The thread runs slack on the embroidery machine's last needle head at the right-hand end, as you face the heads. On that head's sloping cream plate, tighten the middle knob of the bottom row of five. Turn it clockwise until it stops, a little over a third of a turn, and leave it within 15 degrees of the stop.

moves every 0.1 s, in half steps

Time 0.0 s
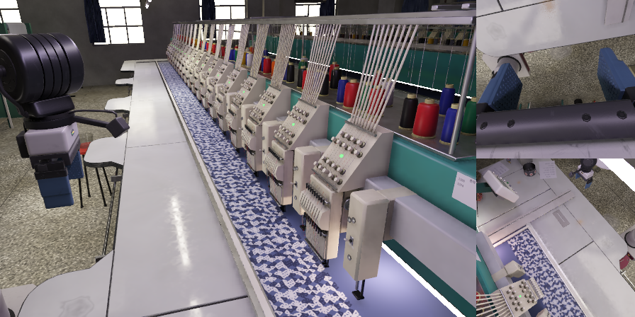C521 R425561382500600500525500403094e292518465

hold
R505500507499500498500
R512502517501498496500
R525504534500496494500
R536506549500496489500
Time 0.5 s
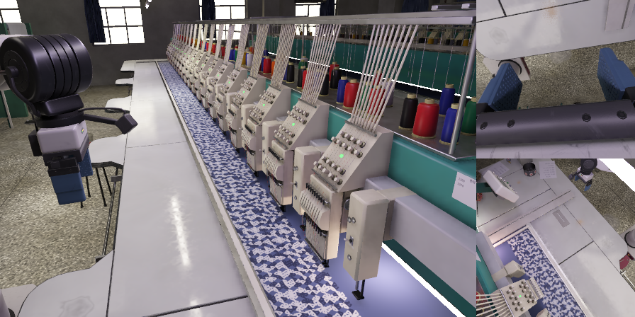C521 R427561386503600500526499403094e292518466

R549508565501494485500
R560512579500492483500
R567514587500492483500
R569514588500492481500
R570514590502492480500
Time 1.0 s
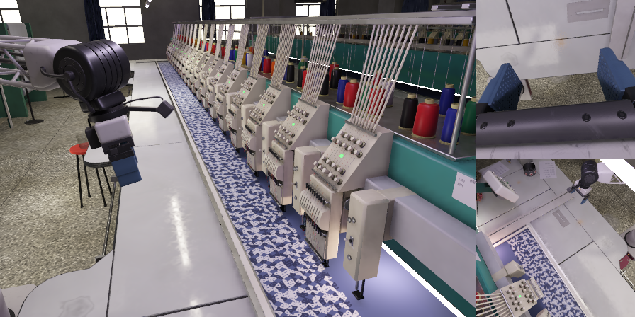C521 R445565409520598501533494406094e291518469

R569514588502492480500
R571516587502492480500
R571516587502492480490
R571518587500492481500
R571518587500492481482
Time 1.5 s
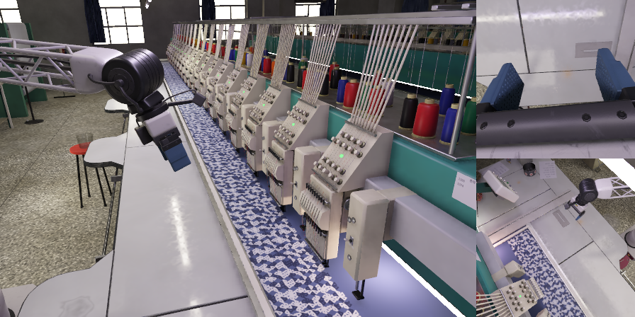C521 R464569433536593503538488408083e295519472

R573518586502490482500
R573518585502490482491
R574520582500492483500
R574520584500492481492
R574522584502492480500
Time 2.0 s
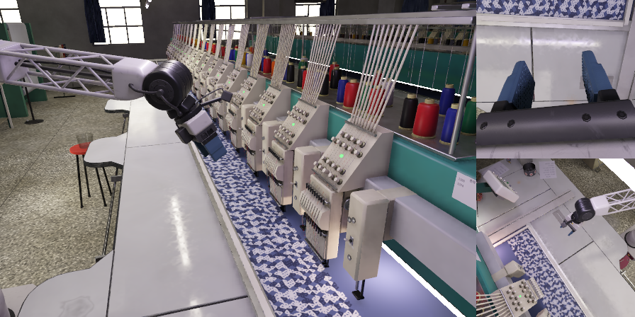C521 R484574455550586507543482411059e303521474

R576522581502492482491
R577526579500492483500
R577526579500494483492
R577526579500494483500
R578526576500492483491
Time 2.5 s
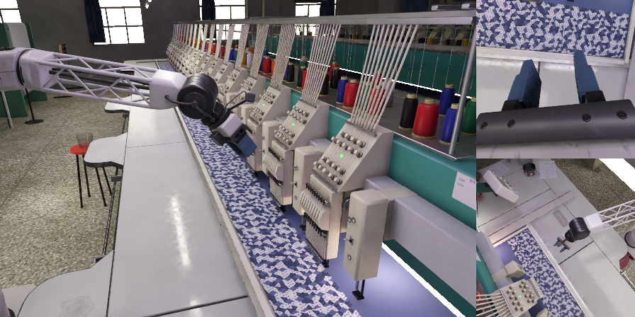C521 R504580477562578510545476414036e316525477

R579530574500492483500
R581532573500492483493
R582534570501492485500
R582536569501494485500
R584540563500494483500
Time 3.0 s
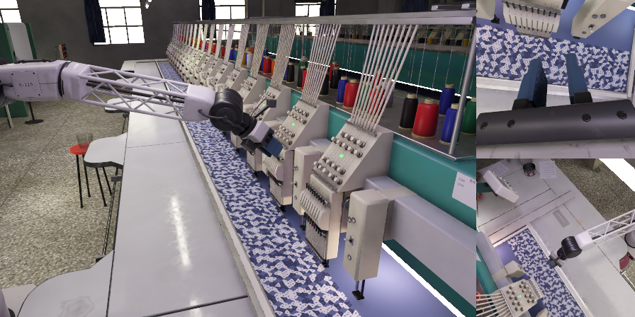C521 R526589496571568515547469417026e333531482

R585540561500492483500
R583544555501492485500
R581544550501494485500
R575544539500496489500
R566542530500498494500
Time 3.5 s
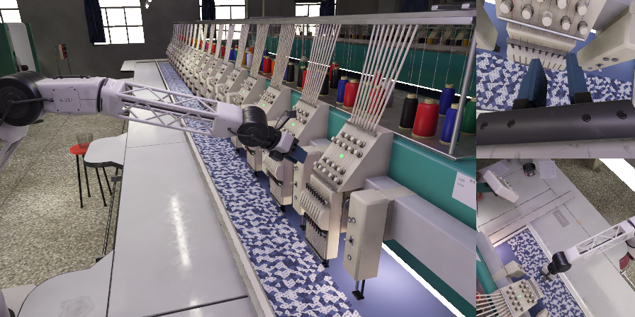C521 R547600509578560519547464419026e353542486

R552534522
R541528515
R529520509
R517512505
R510508503
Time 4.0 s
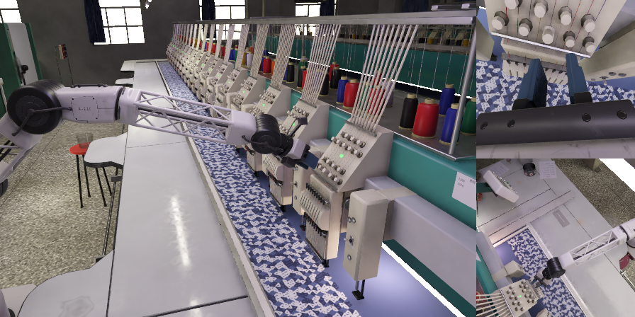C521 R555606512578559519547464419026e363548488

hold
R503502501
hold
hold
hold
R506502504
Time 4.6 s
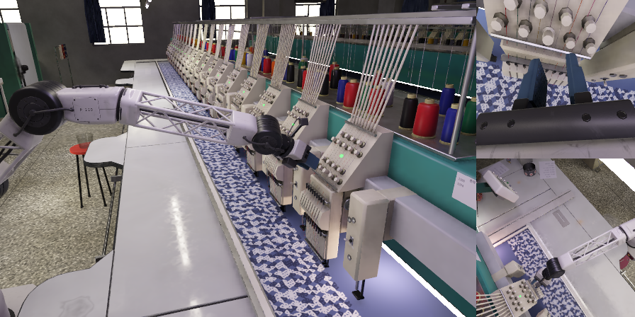C521 R556606512578559519547464419026e363549488

R510506509
R518514515
R524518519502498499500
R526522518
R526518514
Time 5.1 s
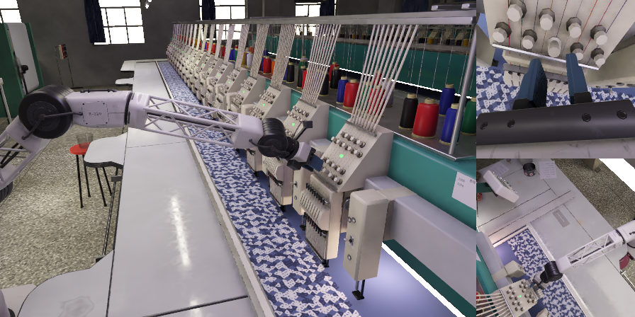C521 R561610516578559520548464420026e369552490

R524516508
R519518506
R514512504
R511508502
R509506501
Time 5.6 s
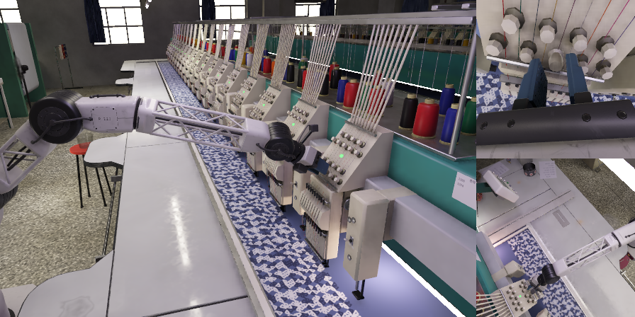C521 R566614518578559520548464420026e373556491

R507504502
hold
hold
R498498501500500500474
hold
